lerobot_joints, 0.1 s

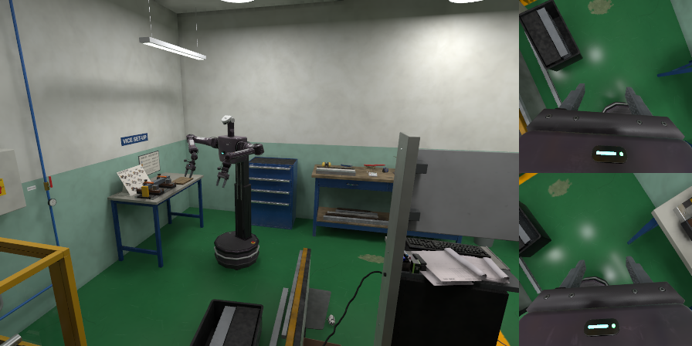R joints 111 67 -124 131 -60 -26 -31, 446 -247 280, 44 -1 -90, -3 -100 0, 75. L joints 109 69 -121 130 -60 -25 -36, 447 252 279, 43 -1 -90, -1 -100 1, 76. Torso joints 884. Base. Camera 2140 2164 1052, -74 -63 -25, -65 76 0
{"right_j1.pos": 111.0, "right_j2.pos": 67.3, "right_j3.pos": -124.0, "right_j4.pos": 130.7, "right_j5.pos": -60.3, "right_j6.pos": -26.5, "right_j7.pos": -31.5, "right_grip.pos": 69, "left_j1.pos": 108.5, "left_j2.pos": 68.9, "left_j3.pos": -120.9, "left_j4.pos": 129.9, "left_j5.pos": -60.3, "left_j6.pos": -24.8, "left_j7.pos": -35.7, "left_grip.pos": 69, "t1.pos": 884.3, "forward.pos": 0.0, "left.pos": 0.0, "turn_left.pos": 0.0}

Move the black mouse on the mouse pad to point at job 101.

{"right_j1.pos": 110.9, "right_j2.pos": 67.4, "right_j3.pos": -124.1, "right_j4.pos": 130.6, "right_j5.pos": -60.1, "right_j6.pos": -26.4, "right_j7.pos": -31.7, "right_grip.pos": 69, "left_j1.pos": 108.5, "left_j2.pos": 68.6, "left_j3.pos": -120.9, "left_j4.pos": 129.8, "left_j5.pos": -60.4, "left_j6.pos": -24.8, "left_j7.pos": -35.5, "left_grip.pos": 69, "t1.pos": 884.3, "forward.pos": -51.3, "left.pos": 21.9, "turn_left.pos": 6.5}
